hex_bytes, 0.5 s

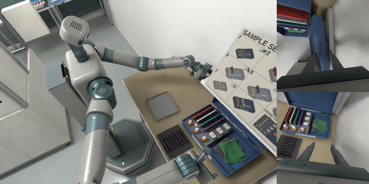R 171 859 207, 46 87 19, 45 -5 -89, 69. L 371 844 669, 70 30 -65, 65 12 75, 50. Base. Camera 1078, -14 77 63, 98 18 0

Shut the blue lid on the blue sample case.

8008008008008008007517F17977C98717CF8A2A19800800800
